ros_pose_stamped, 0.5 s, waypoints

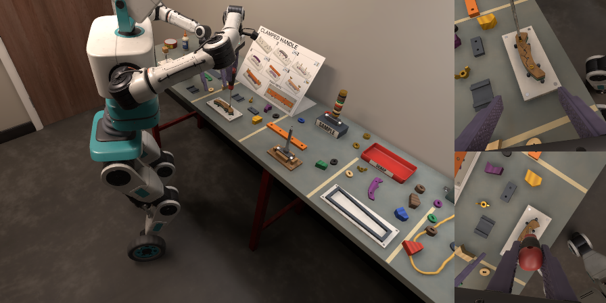R 455 40 204, 0 0 -100, -65 -76 0, 33. L 415 177 70, 14 -56 -82, -97 -25 0, 90. Base. Camera 155 -1097 889, 19 69 -70, 98 -21 5
right_pose: {position: {x: 0.4550, y: 0.0398, z: 0.2038}, orientation: {x: 0.939, y: -0.344, z: 0.000, w: 0.001}}
right_gripper: {position: 0.0328}
left_pose: {position: {x: 0.4150, y: 0.1775, z: 0.0702}, orientation: {x: 0.752, y: -0.585, z: 0.238, w: 0.186}}
left_gripper: {position: 0.0903}
base: {forward: 0.0000, left: 0.0000, turn_left: 0.000}

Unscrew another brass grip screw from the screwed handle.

right_pose: {position: {x: 0.4548, y: 0.0401, z: 0.2079}, orientation: {x: 0.939, y: -0.343, z: 0.000, w: 0.001}}
right_gripper: {position: 0.0000}
left_pose: {position: {x: 0.4150, y: 0.1777, z: 0.0705}, orientation: {x: 0.753, y: -0.585, z: 0.237, w: 0.186}}
